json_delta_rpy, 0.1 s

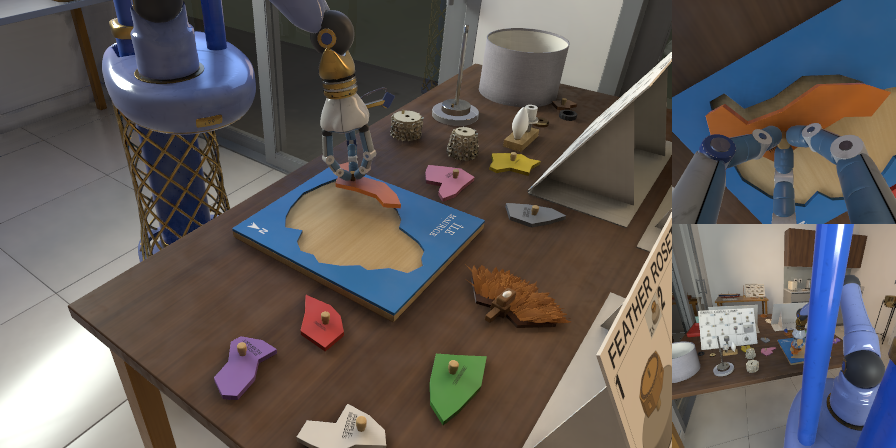R 577 214 76, 17 8 -98, 84 -54 10, 7, tips 0 -11 146, 10 5 146, -11 6 146. Base. Camera 1369 -220 602, -73 36 -58, 45 89 0

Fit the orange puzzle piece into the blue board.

{"arm": {"position": {"x": -0.2, "y": 0.8, "z": -2.8}, "rotation": {"roll": 0.1, "pitch": -0.1, "yaw": 0.3}, "grip": 0.00}}
